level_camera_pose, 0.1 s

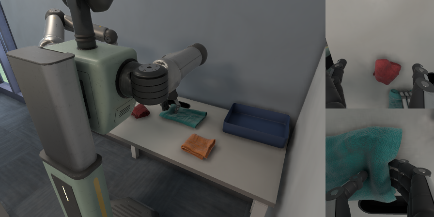R 42 704 1140, 4 100 -3, -85 5 52, 41, tips 0 -34 145, 23 25 147, 0 25 147, -23 25 147. L -275 571 1174, 0 100 0, 58 0 81, 126, tips 0 76 145, 23 -103 129, 0 -74 147, -23 -100 132. Base. Camera 726, -1 52 85, 100 1 0
R510676535504600497415505552041t500500500i500500500m500500500r500500500 L431643544500600500558500581126t500500500i500500500m500500500r500500500 B500500500

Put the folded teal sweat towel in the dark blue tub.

R511676535503600498415504552033t500504500i500495500m500495500r500495500 Lm500500499r500496496
